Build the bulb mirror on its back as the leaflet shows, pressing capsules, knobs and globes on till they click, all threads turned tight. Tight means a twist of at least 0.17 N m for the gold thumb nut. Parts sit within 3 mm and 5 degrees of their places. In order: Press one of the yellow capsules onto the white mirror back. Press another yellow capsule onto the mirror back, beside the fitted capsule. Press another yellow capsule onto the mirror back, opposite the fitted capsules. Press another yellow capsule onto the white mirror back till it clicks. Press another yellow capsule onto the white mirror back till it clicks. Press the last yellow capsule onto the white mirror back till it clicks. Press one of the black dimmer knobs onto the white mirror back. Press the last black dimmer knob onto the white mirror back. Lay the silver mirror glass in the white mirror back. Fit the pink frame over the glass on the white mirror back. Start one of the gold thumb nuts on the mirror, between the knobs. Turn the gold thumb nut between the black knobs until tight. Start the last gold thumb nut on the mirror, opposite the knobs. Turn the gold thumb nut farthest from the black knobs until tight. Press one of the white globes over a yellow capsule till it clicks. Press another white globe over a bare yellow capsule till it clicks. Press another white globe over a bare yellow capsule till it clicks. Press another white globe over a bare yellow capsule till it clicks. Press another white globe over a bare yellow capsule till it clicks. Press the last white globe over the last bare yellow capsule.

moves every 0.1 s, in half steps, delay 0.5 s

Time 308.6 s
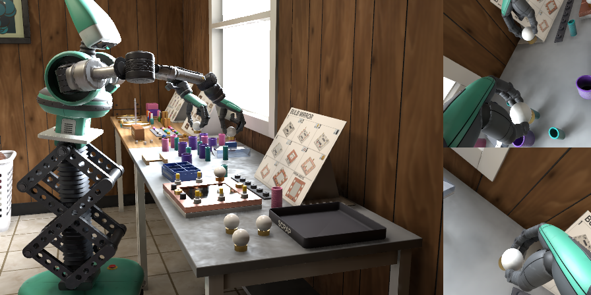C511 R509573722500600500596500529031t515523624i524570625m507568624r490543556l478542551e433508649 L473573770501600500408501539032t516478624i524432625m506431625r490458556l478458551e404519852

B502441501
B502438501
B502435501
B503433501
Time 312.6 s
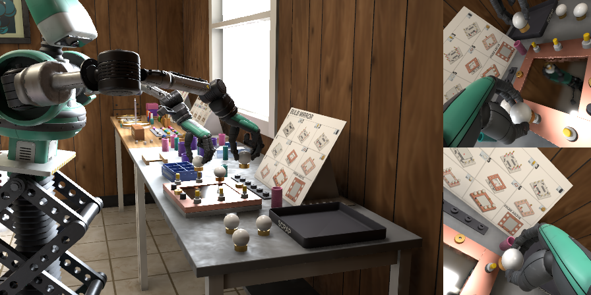C511 R516573602500600500595500531031t515523624i524570625m505568625r490543556l478542551e441508529 L480586650500600500408500538032t516478624i524432625m506431625r490458556l478458551e411524731

L500526500
L498516500
hold
hold
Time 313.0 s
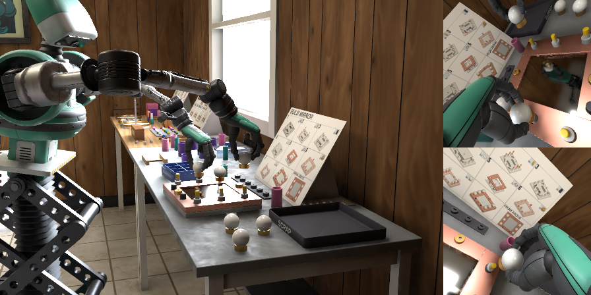C511 R516573602500600500595500531031t515523624i524570625m505568625r490543556l478542551e441508529 L480592650500600500408500538032t515478624i524432625m505431625r490457556l478458551e412526730

L500508502e502496499
L500516500
L500522502
L500528502
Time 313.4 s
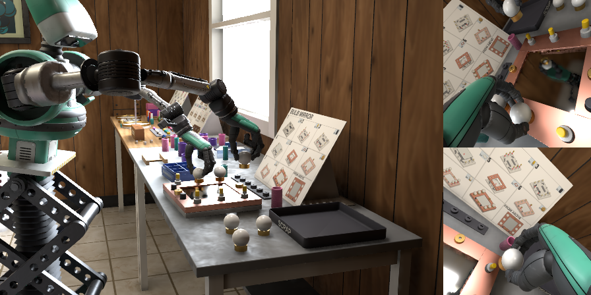C511 R516573602500600500595500531031t515523624i524570625m505568625r490543556l478542551e441508529 L480596650500600500408500538031t515478624i525432625m505431625r490457556l478458551e412528729

hold
L499522504
L499514504t503471491m501513496
L499504504
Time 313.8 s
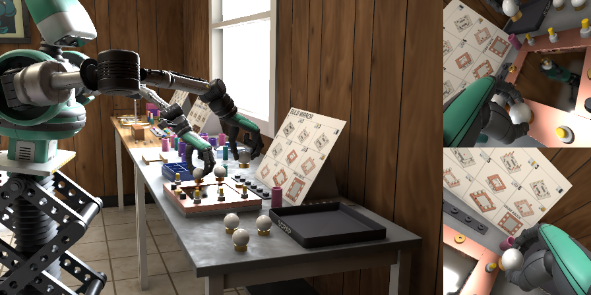C511 R516573602500600500595500531031t515523624i524570625m505568625r490543556l478542551e441508529 L480596649501600500408501538031t515478624i525432625m505431625r490457556l478458551e412527729

L499500504
L500496502
L498496501
L500496502t502472491i497513496m499515495
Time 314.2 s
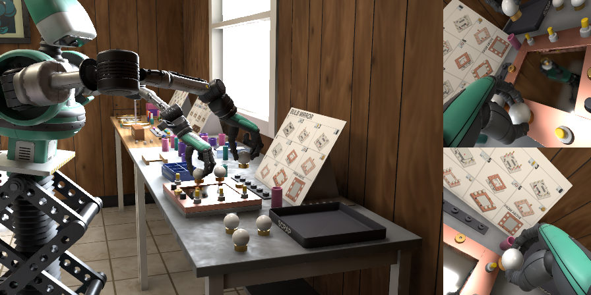C511 R516573602500600500595500531031t515523624i524570625m505568625r490543556l478542551e441508529 L480597649501600500408501538031t515478624i525433625m505431624r490457556l478458551e412528729

hold
hold
R499524506 L500498502t501486497i499507498m500508498
R497548512 L500500502t501500500i501500500m501500500
R497560512 L500498502t500501500i500499500m501499500
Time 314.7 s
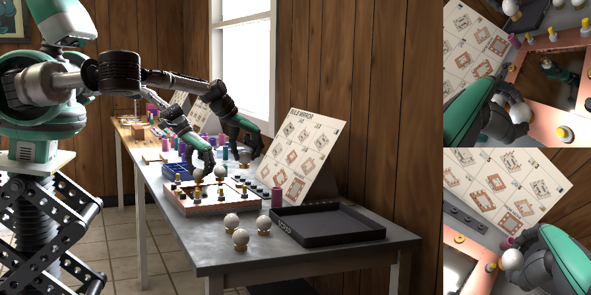C511 R516573602500600500595500531031t515523624i524570625m505568625r490543556l478542551e441508529 L480596649500600500408500538031t515478624i525432625m506431625r490457556l478458551e412527729

R500554508 L500492502t500501500i500499500m500499500
R500536502t502527492i498483495m501490497 L500478500t500502500i499498500m500499500
L497460503500498500500t500503500i500498500m500498500
L491448529500496500500t500507500i499491500m500492500r500501502l500502503
L487444556500492500500t499508500i499489500m500490500r500502506l500501503
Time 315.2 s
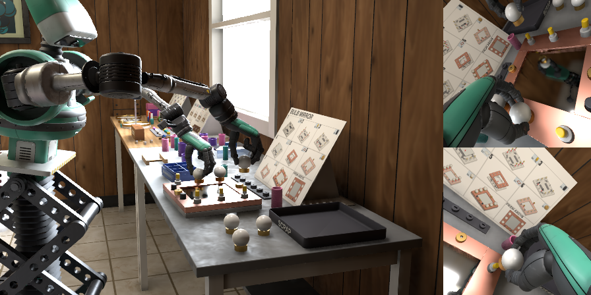C511 R516579604500600500595500531031t515523624i524570625m505568625r490543556l478542551e443512531 L480596650501600500408501538034t516479624i525431626m506429625r490457556l478458551e412527729

L482440576500488500500m500493500r500500505l501502506
L480442586500488502500r500501503l501500504
L478458595500488502500i500499500r500500502l500500503
L478476602502488500500r500500502l500500502
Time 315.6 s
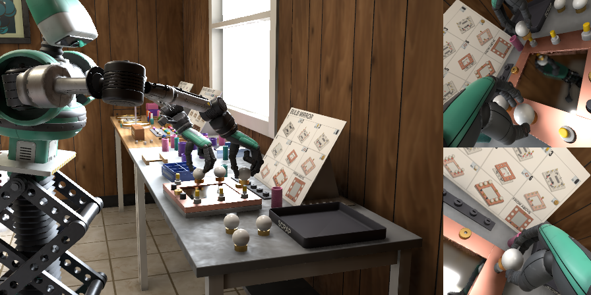C511 R516586604500600500595500531031t514523624i525570625m507569625r490543556l478542551e443514531 L479590651501600500407501537039t516482624i525428626m506427625r490457556l478458551e409525731

L478488604500488500500t500499500r500500502
L477496606500488502500t500499500r500500502
Rt505527492m499489496 L477500608500488502500r500500502l501500501
L478500602500488500500r500500502
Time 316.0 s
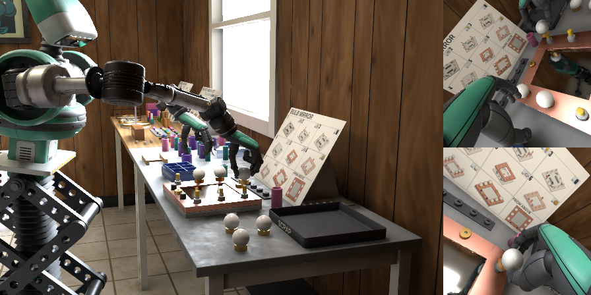C511 R516586604500600500595500531031t514523624i525570625m507569625r490543556l478542551e443514531 L476578667501600500404501530056t515489624i524418626m507418625r490459562l478460557e393520739

L480500584502490500500r500501501l500501501e442500501
Re501494502 L485500562502492500500r500501501l500501501e462504497
L494500534
hold
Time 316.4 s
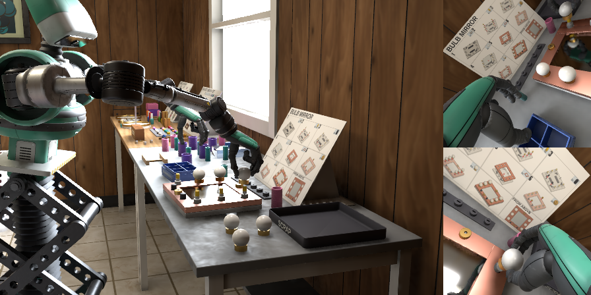C511 R516586604500600500595500531031t514523624i525570625m507569625r490543556l478542551e443514531 L471576690500600500402500521055t515488624i524418626m507418625r490459564l478460558e374519742

L498502500500500502500
hold
hold
R501512494
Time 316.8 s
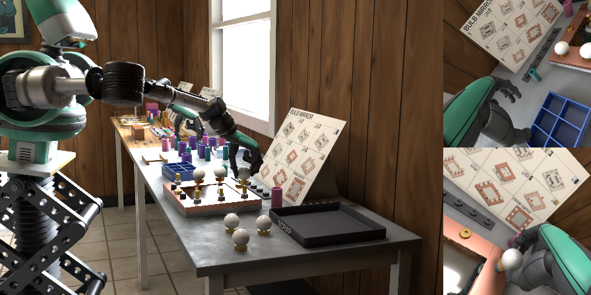C511 R516585604500600500595500531031t515523624i524570625m506568625r490543556l478542551e443513531 L467576706500600500401500514055t515488624i524418626m507418625r490460566l478461560e364519742

R505526489500502500500
R503538488
R501540496
R500536500
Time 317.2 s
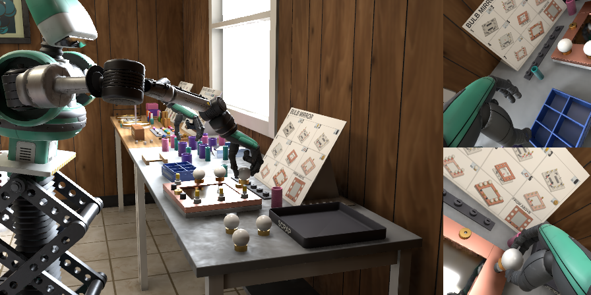C511 R516586604500600500595500531031t515523624i524570625m506568625r490543556l478542551e443514531 L467576707500600500401500514055t515488624i524418626m507418625r490460566l478461560e365519742

R500528500
R500516500
R500506500
hold
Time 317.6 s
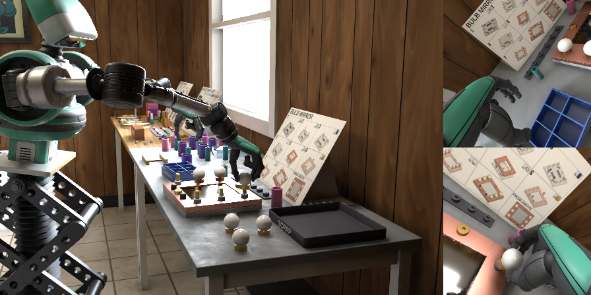C511 R517593602499600500595500530031t515523624i524570625m506568625r490543556l478542551e443517531 L467576707500600500401500514055t515488624i524418626m507418625r490460566l478461560e365519742

hold
R500510498
R500516498
R500522498
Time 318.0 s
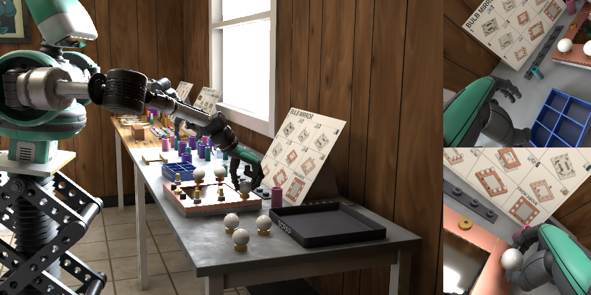C511 R517596603500600500595500530031t515523624i524570625m506568625r490543556l478542551e444519532 L467576707500600500401500514055t515488624i524418626m507418625r490460566l478461560e365519742

R500528498
R500530498
R501526496t502529491i498487497m500489496
R499516496498500501500
R499508496e500494500
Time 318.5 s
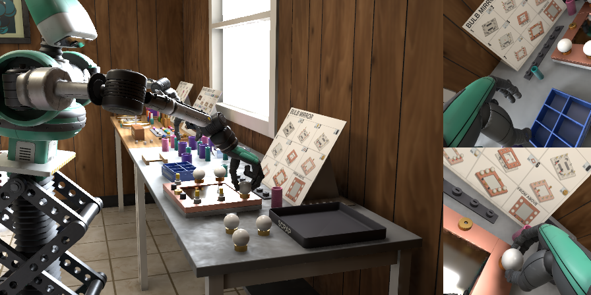C511 R517597603500600501595499530031t515522624i524570625m506567624r490543556l478542551e444520532 L466576707500600500401500514055t515488624i524418626m507418625r490460566l478461560e365519742

R500502498e498490500
R500498498
R500498498
R500498498
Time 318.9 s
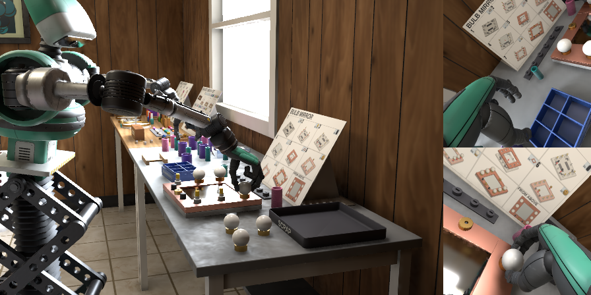C511 R517597603501600501595499530031t515522624i524569625m506567624r490543556l478542551e444520532 L466576707500600500401500514055t515488624i524418626m507418625r490460566l478461560e365519742

hold
hold
R500496498
R500494498
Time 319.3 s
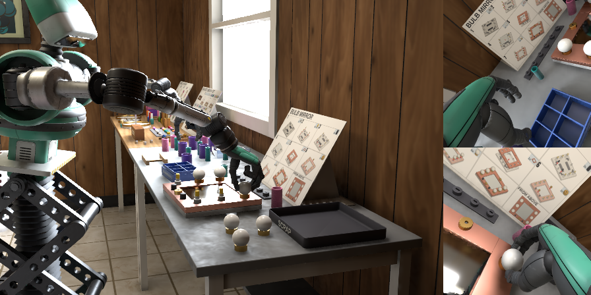C511 R517596603500600500595500530031t515522624i524570625m506567624r490543556l478542551e444519533 L467576707500600500401500514055t515488624i524418626m507418625r490460566l478461560e365518742

hold
R500494498
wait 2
R500498498t501515497i499493499m500494498
R500500498t499500500i500499500m500499500
R500498498t500499500i500501500m500501500
R500494498t500499500i500502500m500502500
R500478498t500499500i500502500m500502500
R499462496t500498500i500502500m500503500
R491454475t500492500i499508500m500509500r500499504l501498502
R488456448t500491500i499509500m500511500l500499503
R485468423t500494500i499506500r500498507l501498505e466476437
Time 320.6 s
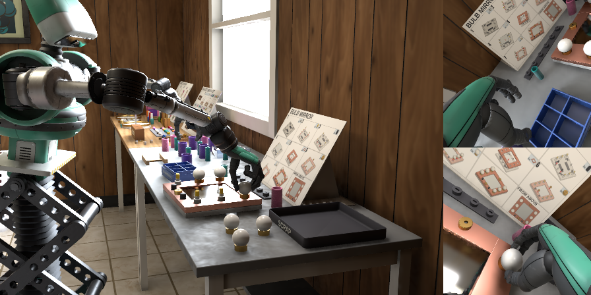C511 R517596603500600500595500530035t516520625i525572625m506569625r490543556l478542551e444519532 L467576707500600500401500514055t515488624i524418626m507418625r490460566l478461560e365518742

R482482410l500499504e462482436
R481492405r500501503 L500498500
R481498405500502500500r500500502l500500502
R481506405r500500502
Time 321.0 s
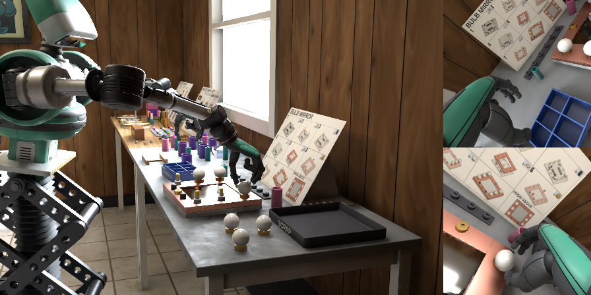C511 R516588599500600500595500530046t516515625i524578625m506575625r490542558l478541552e441515526 L467576707500600500401500514055t515488624i524418626m507418625r490460566l478461560e365518742

R481516407l501500502
R483534416r500499501e458510459
R485548425500502502500r500499501e469512472
R489544442e476510480
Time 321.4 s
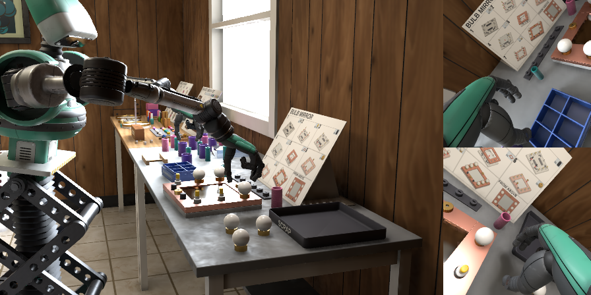C511 R512585580500600500595500530055t515511625i524581625m506581625r490541563l478539557e431513511 L467576707500600500401500514055t515488624i524418626m507418625r490460566l478461560e365518742

R493534459
R497516479
hold
R500500500
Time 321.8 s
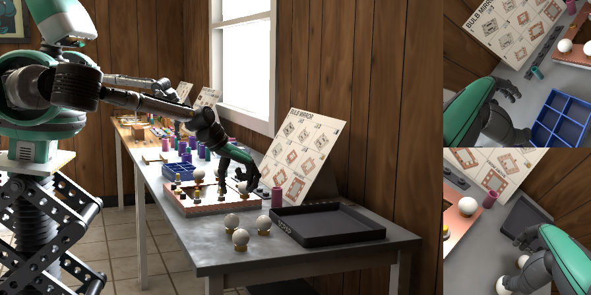C511 R508590561500600500596500529055t515511625i524581625m506582625r490540565l479539559e422515502 L467576707500600500401500514055t515488624i524418626m507418625r490460566l478461560e365518742

hold
hold
hold
R500498502
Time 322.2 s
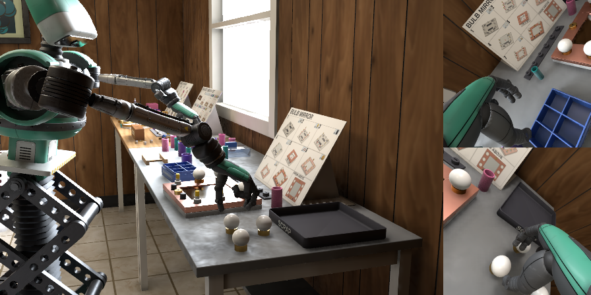C511 R507596553500600500596500528055t515511625i524581625m506582625r490540566l479539559e420517500 L467576707500600500401500514055t515488624i524418626m507418625r490460566l478461560e365518742

hold
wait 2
R493520503t500505500i500495500m500496501
R488538506
R491544504t499505500i500495500m500495500
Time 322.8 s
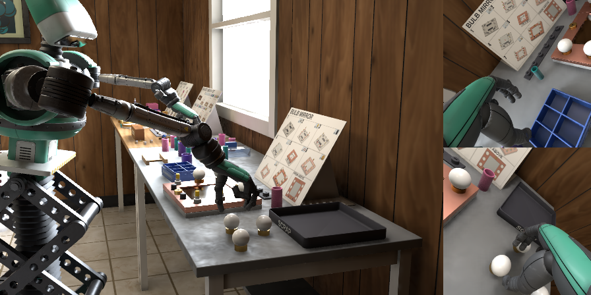C511 R507596554500600500596500528055t515511625i524581625m506582625r490540566l479539559e420517500 L467576707500600500401500514055t515488624i524418626m507418625r490460566l478461560e365518742

R498536501t499504500i500495500m500494500
R500522500t500504500i500495500m500494500
Rt500504500i500495500m500495500
Rt500505500i500495500m500494500
Rt500505500i500495500m500495500
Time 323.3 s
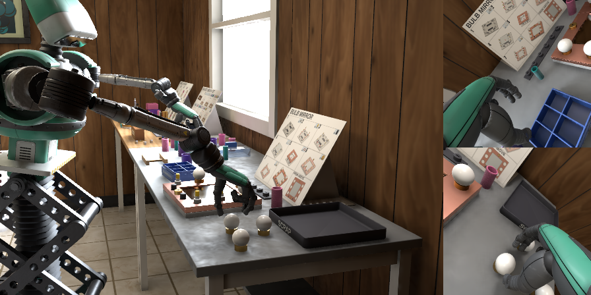C511 R505602554500600500596500528046t515516625i524576625m506577626r490540566l479539559e421519501 L467576707500600500401500514055t515488624i524418626m507418625r490460566l478461560e365518742

R500498500t500502500i500499500m500499500
Rt501513498i499495499m500495498r500500499l500500499
Rt502524494i499490497m500490496r500500497l500500497
Rt503530491i498486496m500487495
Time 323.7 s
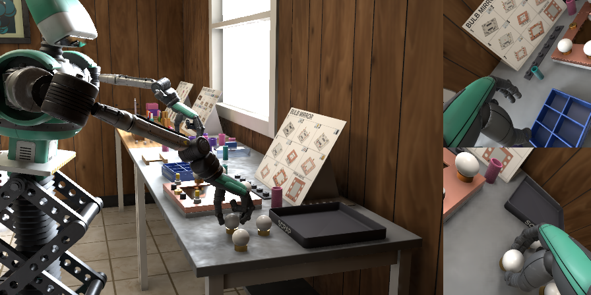C511 R505605554500600500596500528036t515520625i524571626m506571626r490540566l479539559e421520501 L467576707500600500401500514055t515488624i524418626m507418625r490460566l478461560e365518742

R500496500m500487495r500500497l501500497
R500488500t502530491i498484496m499484494r500500497l501501498
R499476504l501501498
R495462521498510500500r500500497l500500498
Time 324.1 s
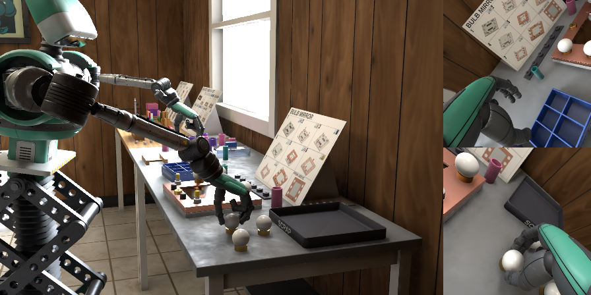C511 R505605555500600500596500528034t515521625i524570626m506570626r490540565l479539559e421520501 L467576707500600500401500514055t515488624i524418626m507418625r490460566l478461560e365518742

R492452541498524500500
R491446555500532500500r500501497l500500498
R490442561500534500500e529478525
R488450567500532500500
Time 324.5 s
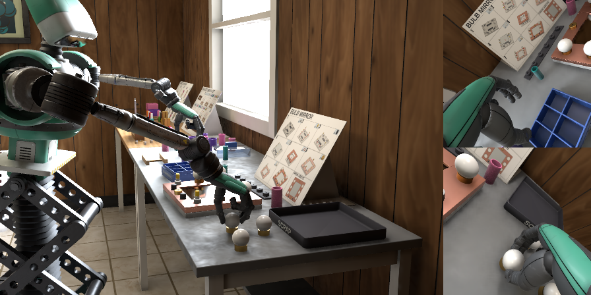C511 R505604555500600500596500528032t515522625i524569625m506569625r490540561l479540555e421519501 L467576707500600500401500514055t515488624i524418626m507418625r490460566l478461560e365518742

R488460571500534500500r499501499l500501499
R488476579500534502500
R487490583500534502500
R486500585500534500500t502530490r500501499l500501499e555498574
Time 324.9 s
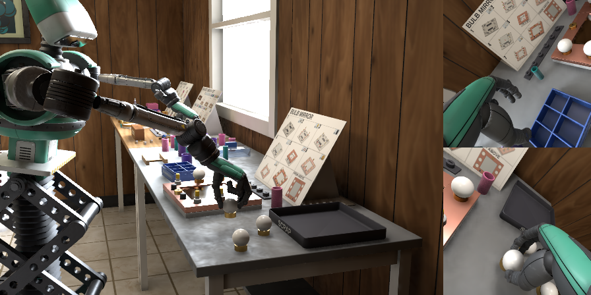C511 R504593564500600500599500511032t515522625i524569626m506569625r490540558l479540553e424516504 L467576707500600500401500514055t515488624i524418626m507418625r490460566l478461560e365518742

R487500581500532500500e549498579
R488498567500526500500e537502568
R491498549500518500500e525502551
R495502523500510502500
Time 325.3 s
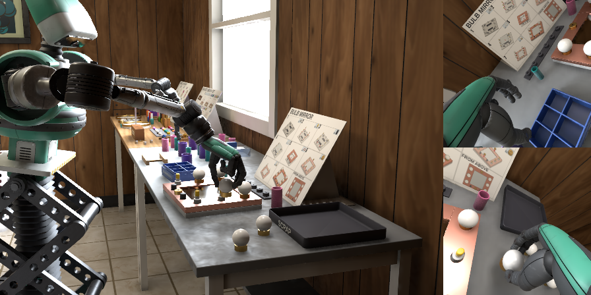C511 R501586579500600500599500486032t515522625i524569626m506569625r490541557l478541552e434515515 L467576707500600500401500514055t515488624i524418626m507418625r490460566l478461560e365518742

R499500506
R500500500500500500500
hold
hold
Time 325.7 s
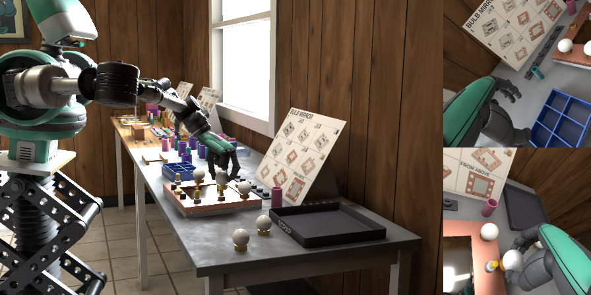C511 R499586595500600500593500464032t515522625i524569626m506569625r490542556l478542551e442515529 L467576707500600500401500514055t515488624i524418626m507418625r490460566l478461560e365519742

R501512502
R503526505
R501534504
R502532500
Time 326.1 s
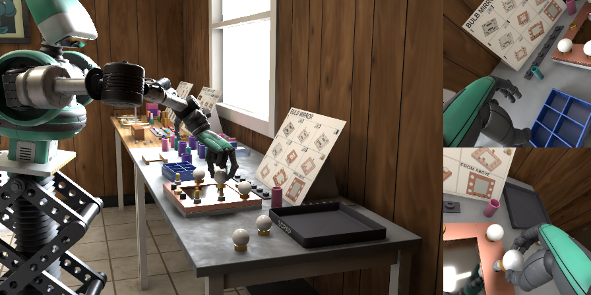C511 R499586597500600500592500462032t515522624i524569626m506569625r490542556l478542551e443515531 L467576707500600500401500514055t515488624i524418626m507418625r490460566l478461560e365519742

R500530500
R500526500
R500514500
hold
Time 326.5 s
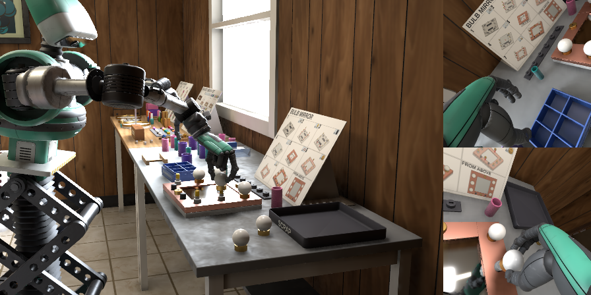C511 R499590597500600500593500462032t515522624i524569626m506569625r490542556l478542551e444517532 L467576707500600500401500514055t515488624i524418626m507418625r490460566l478461560e365519742

R500500500
hold
R500502500
R500508500
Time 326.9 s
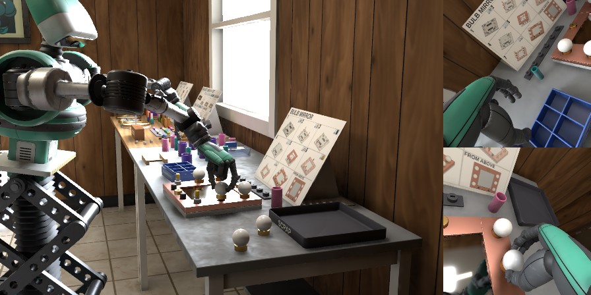C511 R499596597500600500593500462032t515522624i524568626m506569625r490542556l478542551e444520533 L467576707500600500401500514055t515488624i524418626m507418625r490460566l478461560e365519742

R500514500
R500522500
R500526500
R500526500
hold
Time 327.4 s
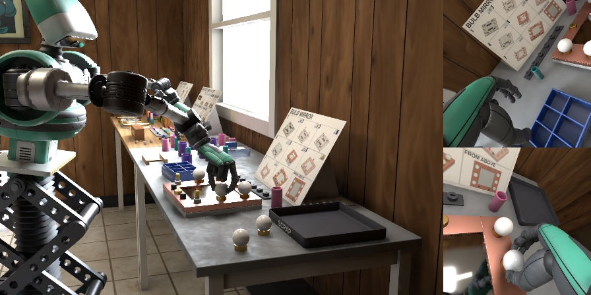C511 R499596597500600500593500462032t514522624i524568626m506569625r490542556l478542551e444521533 L467576707500600500401500514055t515488624i524418626m507418625r490460566l478461560e365519742

R498514500e501498502
R498504500
R500500500
R500496500
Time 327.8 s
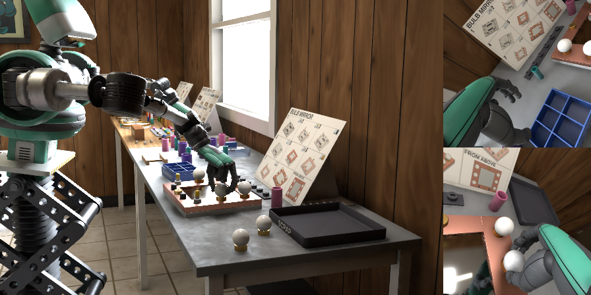C511 R499597598501600500592499462031t513521624i524567625m505569625r490542556l478542551e444521533 L466576707500600500401500514055t515488624i524418626m507418625r490460566l478461560e365519742

R500494500
hold
hold
R500498500t502516497i499493498m500493498
